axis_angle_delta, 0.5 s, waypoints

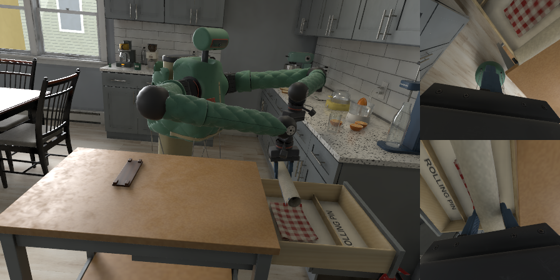R 725 -313 931, 11 8 -99, -82 -55 -14, 44. L 650 -84 1023, 0 0 -100, -35 -94 0, 0. Base. Camera 1039 -1343 1473, -52 77 -37, 81 58 8

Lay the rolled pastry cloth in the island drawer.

right position: 14.1 6.6 -1.5; rotation: 0.03 -0.61 0.80 0.6; gripper: 3.4
left position: 0.1 0.0 0.0; gripper: 0.0
base: 0.0 0.0 0.0
